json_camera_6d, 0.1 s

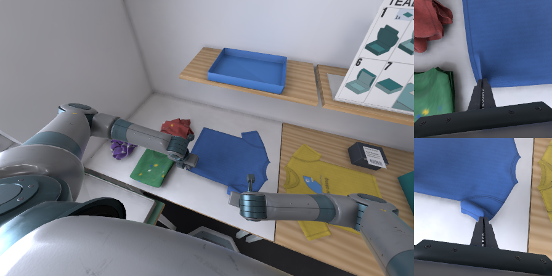R 160 284 683, 10 34 94, 95 25 -20, 3. L -96 153 800, 6 46 89, 95 26 -20, 3. Base. Head 18 52. Camera 1533, 0 -61 -79
{"right": {"position": [0.160, 0.284, 0.683], "rotation": [0.302, -0.907, 0.293, 0.947, 0.252, -0.197], "gripper": 0.003}, "left": {"position": [-0.096, 0.153, 0.800], "rotation": [0.318, -0.852, 0.417, 0.946, 0.257, -0.197], "gripper": 0.003}, "base": [0.000, 0.000, 0.000], "head": [0.315, 0.909]}

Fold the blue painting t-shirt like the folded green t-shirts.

{"right": {"position": [0.165, 0.266, 0.677], "rotation": [0.305, -0.897, 0.321, 0.947, 0.252, -0.197], "gripper": 0.000}, "left": {"position": [-0.094, 0.144, 0.796], "rotation": [0.324, -0.804, 0.499, 0.946, 0.260, -0.195], "gripper": 0.002}, "base": [0.000, 0.000, 0.000], "head": [0.315, 0.909]}
